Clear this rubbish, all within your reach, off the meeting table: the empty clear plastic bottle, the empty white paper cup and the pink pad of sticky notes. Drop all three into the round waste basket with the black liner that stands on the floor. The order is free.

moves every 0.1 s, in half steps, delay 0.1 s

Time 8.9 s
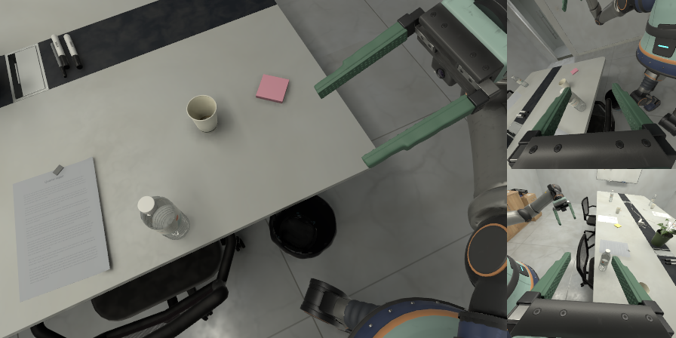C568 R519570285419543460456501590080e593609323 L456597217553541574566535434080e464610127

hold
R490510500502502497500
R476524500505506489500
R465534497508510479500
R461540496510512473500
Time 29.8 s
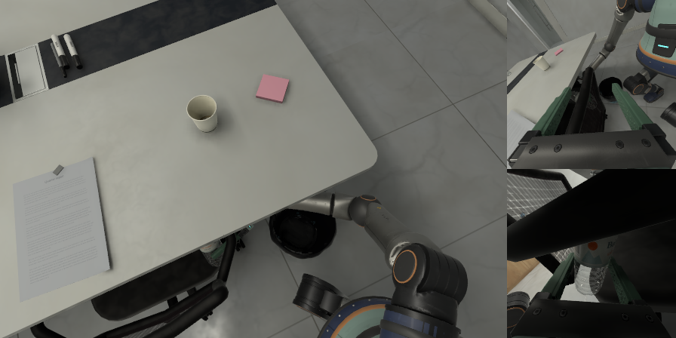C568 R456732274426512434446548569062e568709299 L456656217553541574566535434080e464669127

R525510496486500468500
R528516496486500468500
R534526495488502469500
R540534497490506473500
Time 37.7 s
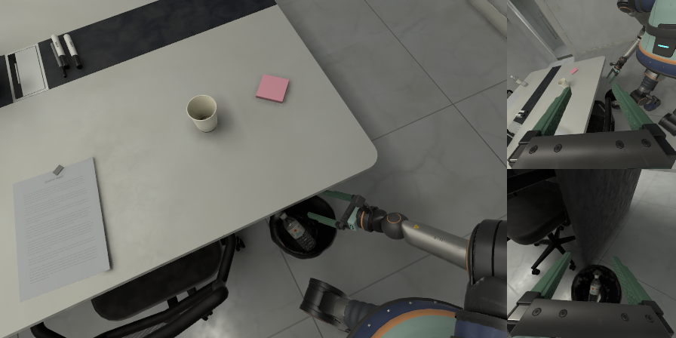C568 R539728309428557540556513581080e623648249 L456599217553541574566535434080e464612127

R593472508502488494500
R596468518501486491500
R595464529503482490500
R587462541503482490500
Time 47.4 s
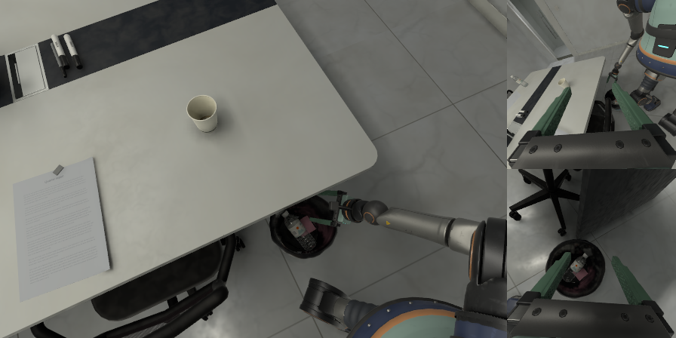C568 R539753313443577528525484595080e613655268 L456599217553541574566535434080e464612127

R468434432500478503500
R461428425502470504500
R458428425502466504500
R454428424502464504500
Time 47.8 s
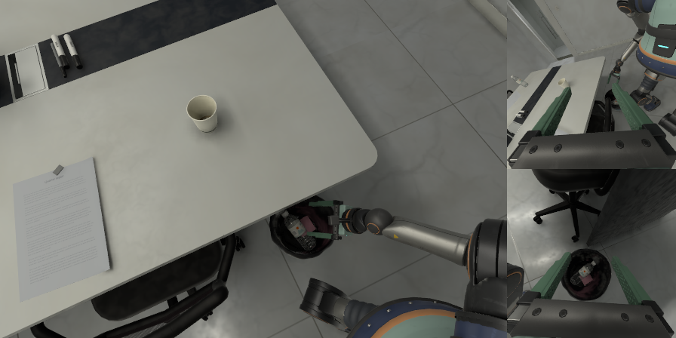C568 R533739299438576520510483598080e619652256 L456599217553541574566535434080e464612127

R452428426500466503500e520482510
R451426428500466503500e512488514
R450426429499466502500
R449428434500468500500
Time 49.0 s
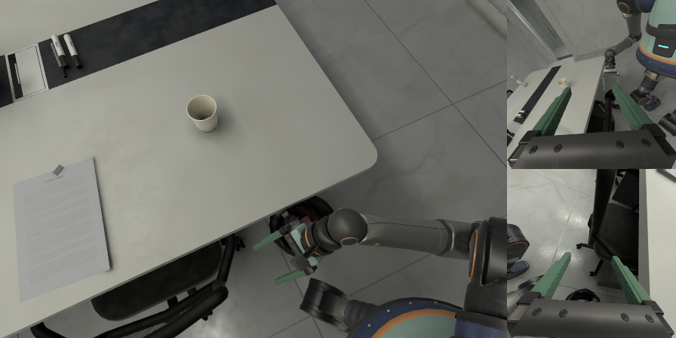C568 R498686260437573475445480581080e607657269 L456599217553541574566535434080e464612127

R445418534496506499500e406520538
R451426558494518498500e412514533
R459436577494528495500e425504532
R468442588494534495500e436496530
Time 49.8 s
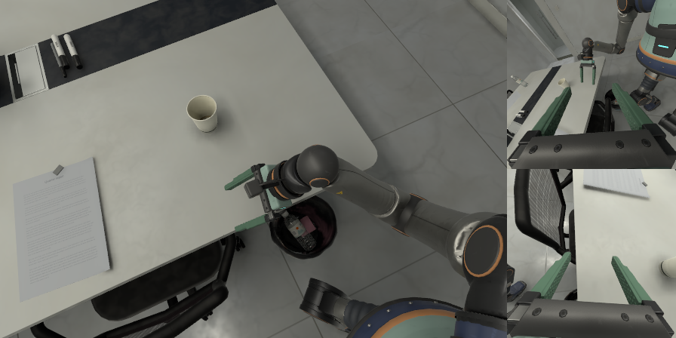C568 R482660287434575490472489595080e575661285 L456599217553541574566535434080e464612127

R490474596496538499500e472486529
R491478597494536501500e487476542
R491480597494536501500e488472543
R490482602494536501500e478476534
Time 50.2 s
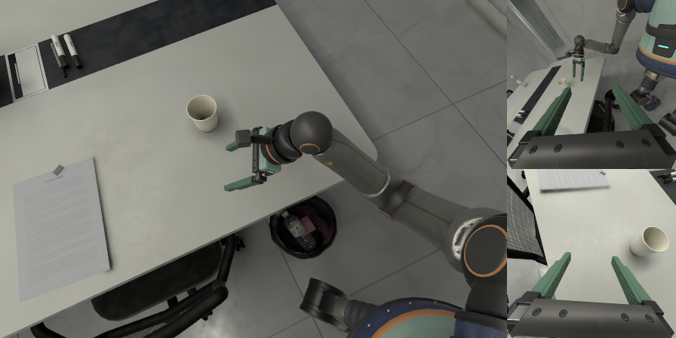C568 R479654311434575506503494600080e569657292 L456599217553541574566535434080e464612127

R490486606494536501500e472480524
R489496608494532501500e472480522
R485504605497528500500
R483510584497518500500
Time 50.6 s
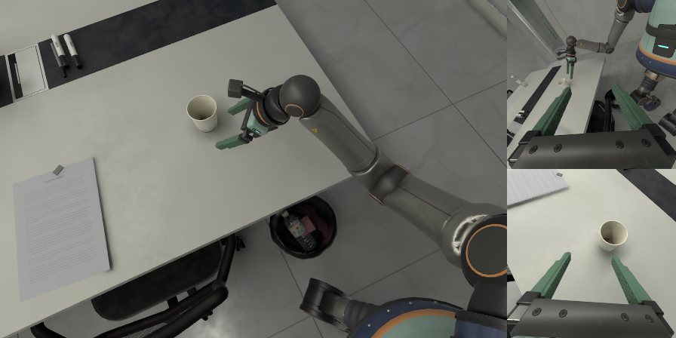C568 R476652334437576519528499596080e564652298 L456599217553541574566535434080e464612127

R486512564499510502500
R493510534
hold
hold
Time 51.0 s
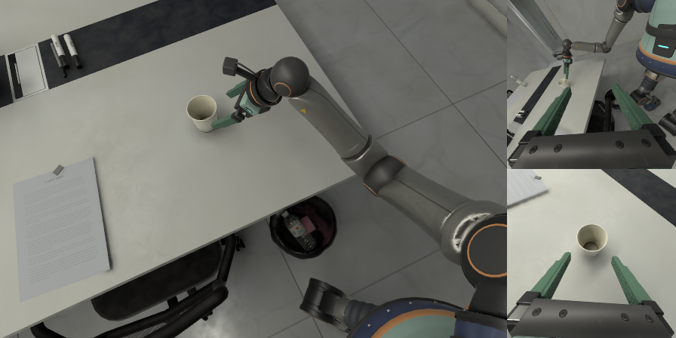C568 R473654345438576522534501594080e561649302 L456599217553541574566535434080e464612127

hold
R483518503
R467536508
R452554515
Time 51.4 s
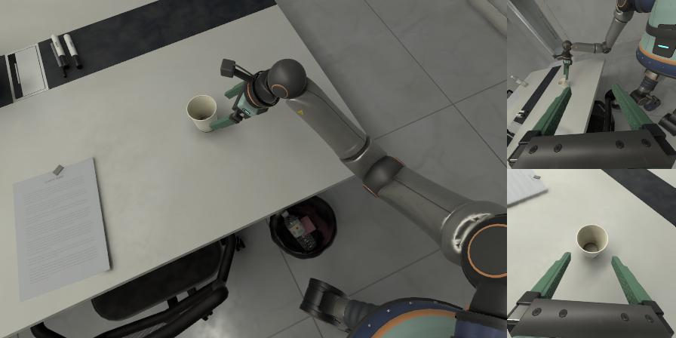C568 R471657346438576522534500594080e560649301 L456599217553541574566535434080e464612127

R446562520501502498500e476492502
R447562518e475490504
R455554517e472492497
R465546511
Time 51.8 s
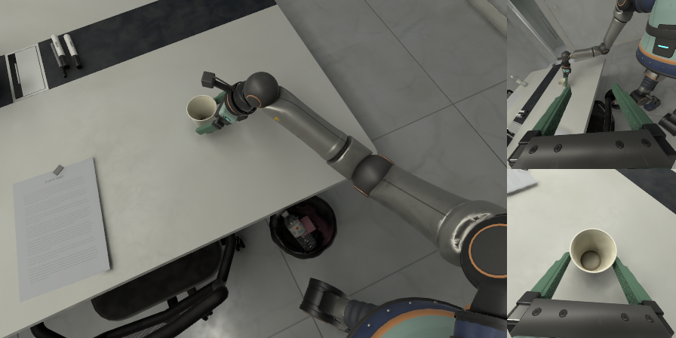C568 R460669349439576523535500594080e555647301 L456599217553541574566535434080e464612127

R474532508
R488516506
hold
hold
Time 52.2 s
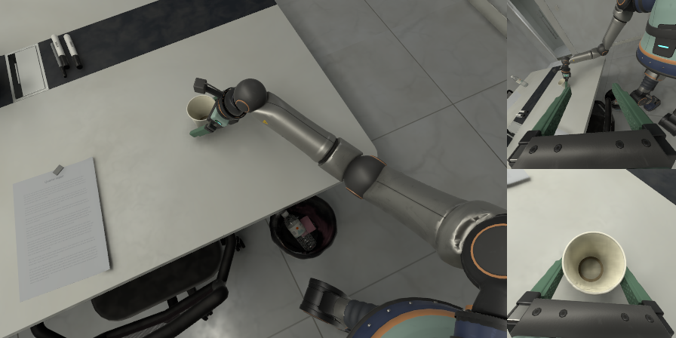C568 R455675351439576523535499594080e550646301 L456599217553541574566535434080e464612127

hold
R500500500500500500497
hold
hold
R500500500500500500497
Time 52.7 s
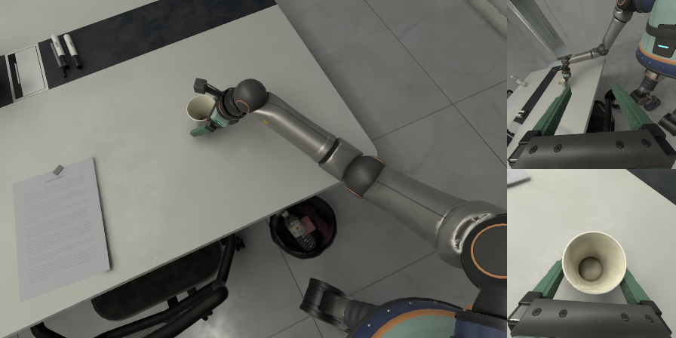C568 R455675351439576523534499594077e550646300 L456599217553541574566535434080e464612127

hold
R500500500500500500497
hold
R500500500500500500497
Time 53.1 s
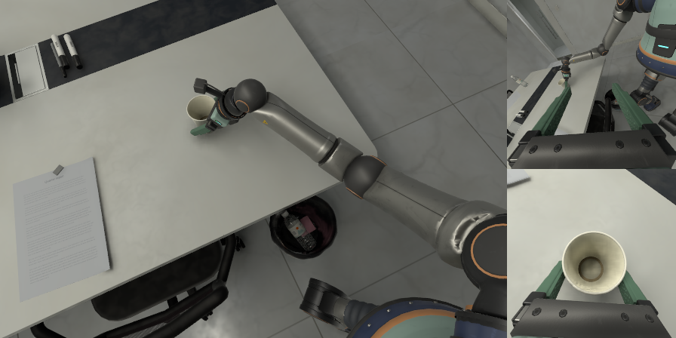C568 R455675351439576523534499594071e550646300 L456599217553541574566535434080e464612127

hold
R500500500500500500497
hold
R500500500500500500497
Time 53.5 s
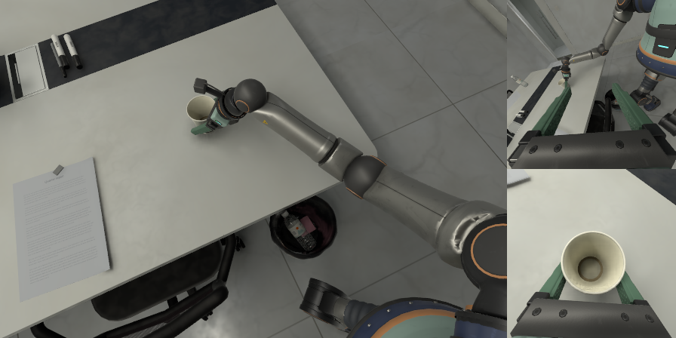C568 R455675351439576523534499594065e550646300 L456599217553541574566535434080e464612127

hold
hold
R503490490500498500500
R507470473500494500500
R515458449503488500497
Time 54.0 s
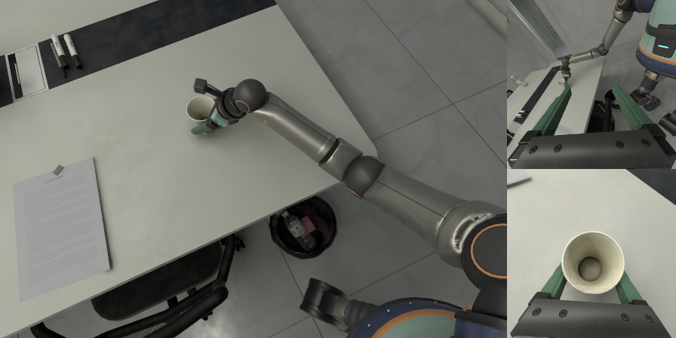C568 R455674350439576523534499594063e551646300 L456599217553541574566535434080e464612127

R522458425504480501496
R529466405507472500508e543522489
R530476401507466500500e544522487
R530484393506464499508e544518487
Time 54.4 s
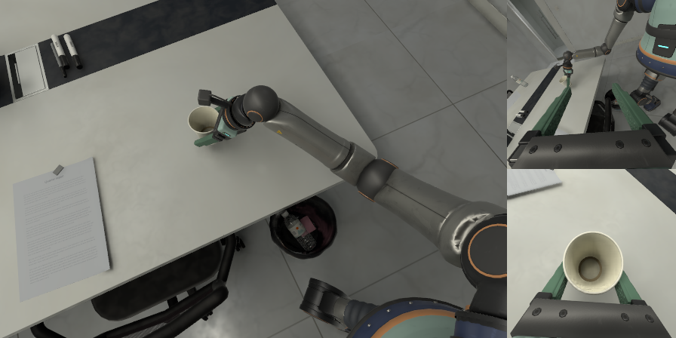C568 R459666338436575518523497597061e558650299 L456599217553541574566535434080e464612127

R532488395506466499500e544516490
R534492391507464500500e545514488
R535498394507464500500e544514487
R536504393507464500500e542512486
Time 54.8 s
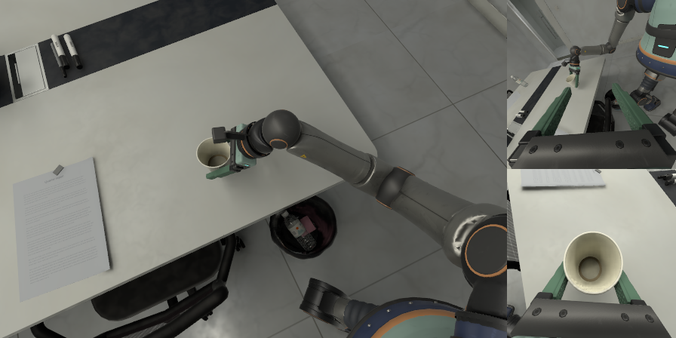C568 R467663315433574505499491600060e568654297 L456599217553541574566535434080e464612127

R537508394507464500500e542510486
R539514395507464500500e543508484
R541518399506466502500e545506483
R543526400504466501508e548508478
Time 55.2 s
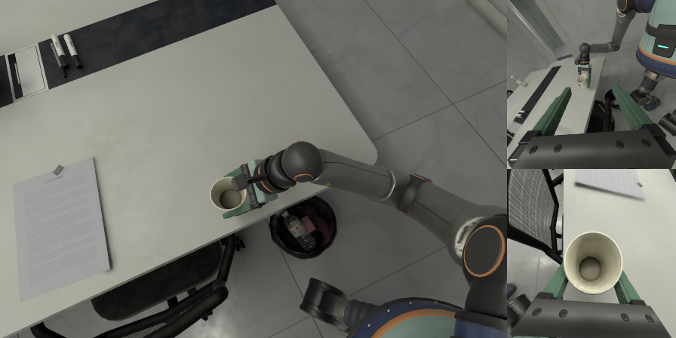C568 R476664289433574490469485594059e577656293 L456599217553541574566535434080e464612127

R543534403504468501500
R543546413506472502500
R549558422504478501500
R552572439503488500500
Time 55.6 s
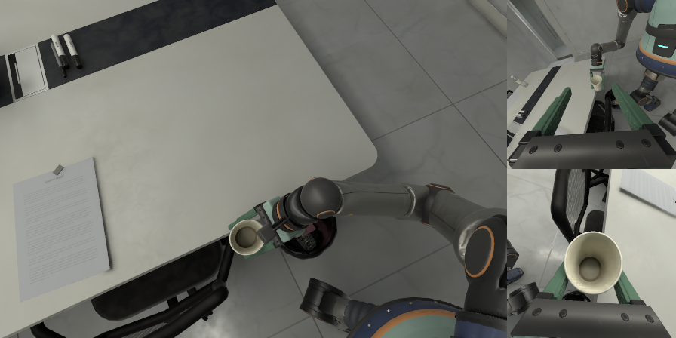C568 R486671269436574478449480584059e589657288 L456599217553541574566535434080e464612127

R553584462501500498500
R552592486500510497500
R547594510498518499500
R546596526498526499500
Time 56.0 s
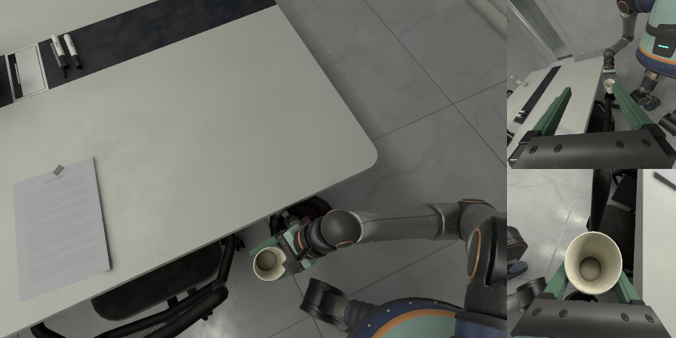C568 R497688260437574478447480583058e605655279 L456599217553541574566535434080e464612127

R543592539498530499500
R541590549497530498500
R537586554496530499508
R535584560496532499500
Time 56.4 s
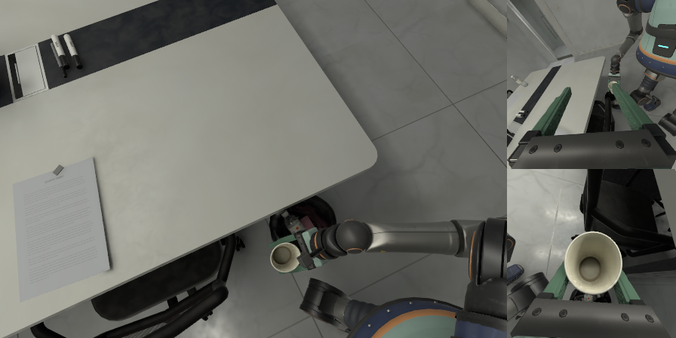C568 R506709267434575490465482592058e616652270 L456599217553541574566535434080e464612127

R536584563497534500500
R533580566497534500500
R531580569497534498500
R527578572497532498500
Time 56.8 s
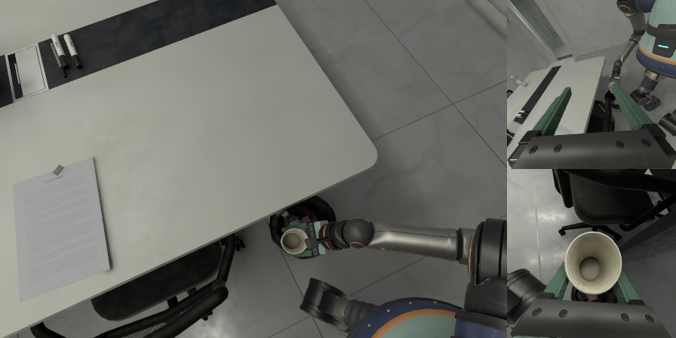C568 R514727281433574504489485598057e617653264 L456599217553541574566535434080e464612127

R529580573495532496500
R526580573497530498500
R522580572497526498500
R519570563497518498500
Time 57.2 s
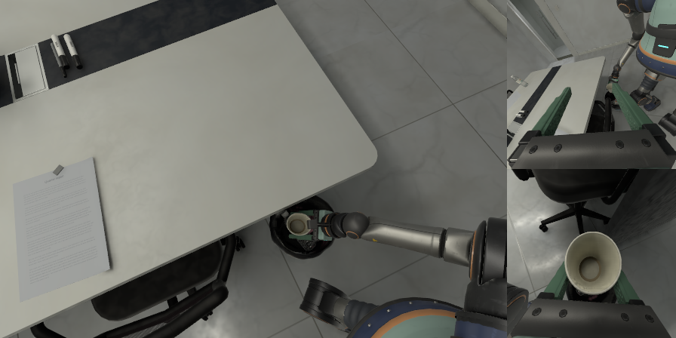C568 R519745296437576516512489599057e610657264 L456599217553541574566535434080e464612127

R515556551
R511536535501504498500
R506516519
hold
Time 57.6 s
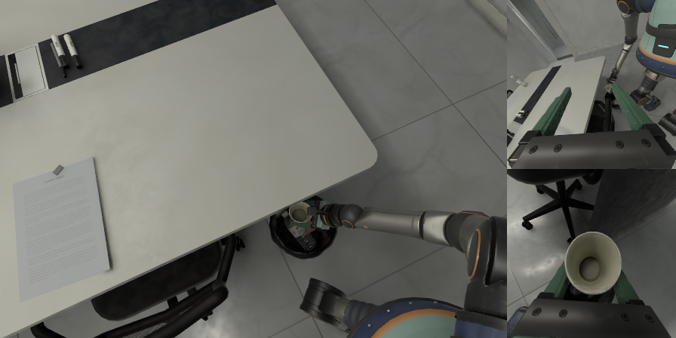C568 R522757307439577521520490597057e602658275 L456599217553541574566535434080e464612126

hold
hold
R500500500500500500523
hold
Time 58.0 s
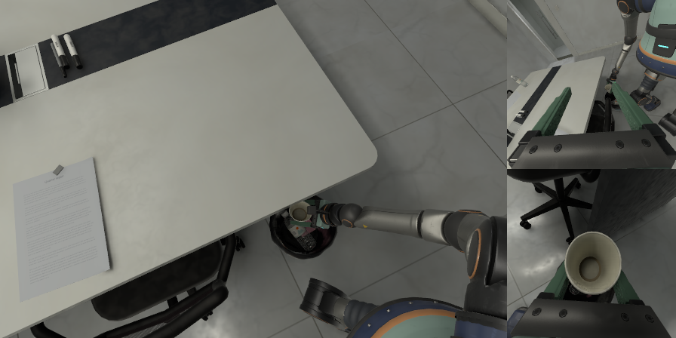C568 R523758308440577521521489597057e602658276 L456599217553541574566535434080e464612127

hold
hold
hold
hold
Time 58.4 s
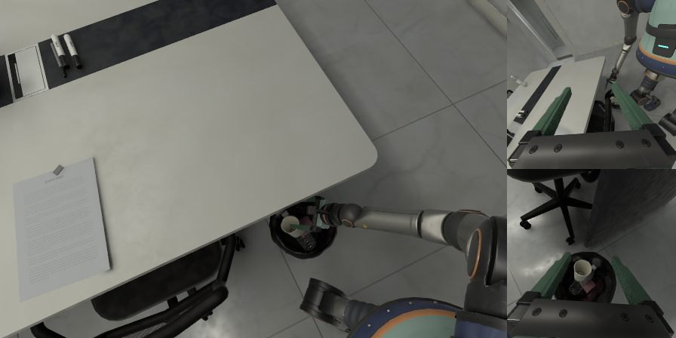C568 R523758308440577521521489597080e602658276 L456599217553541574566535434080e464612127

R497490490500498500500
R493474475500496500500
R492458457500492500500
R487442446502488501500
